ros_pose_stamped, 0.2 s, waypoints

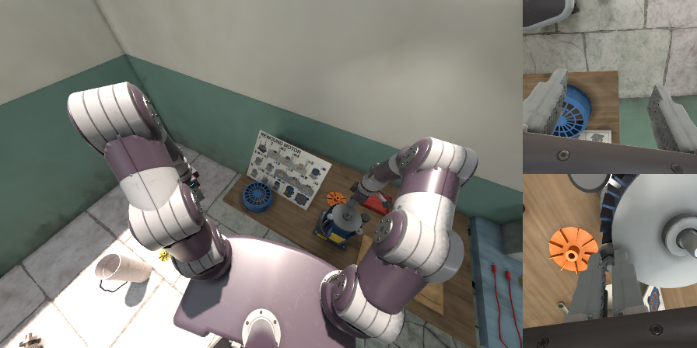R 455 -283 200, 1 0 -100, -88 47 0, 12. L 270 378 297, 1 0 -100, 47 88 0, 80. Base. Camera 12 20 919, 55 16 -82, 27 -96 0
right_pose: {position: {x: 0.4552, y: -0.2831, z: 0.2002}, orientation: {x: -0.515, y: 0.857, z: -0.002, w: 0.002}}
right_gripper: {position: 0.0117}
left_pose: {position: {x: 0.2695, y: 0.3780, z: 0.2972}, orientation: {x: 0.243, y: 0.970, z: 0.001, w: 0.004}}
left_gripper: {position: 0.0800}
base: {forward: 0.0000, left: 0.0000, turn_left: 0.000}

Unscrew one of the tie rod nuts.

right_pose: {position: {x: 0.4553, y: -0.2832, z: 0.1997}, orientation: {x: -0.716, y: 0.699, z: -0.003, w: 0.001}}
right_gripper: {position: 0.0000}
left_pose: {position: {x: 0.2691, y: 0.3790, z: 0.2977}, orientation: {x: 0.243, y: 0.970, z: 0.001, w: 0.004}}
base: {forward: 0.0001, left: 0.0001, turn_left: 0.001}
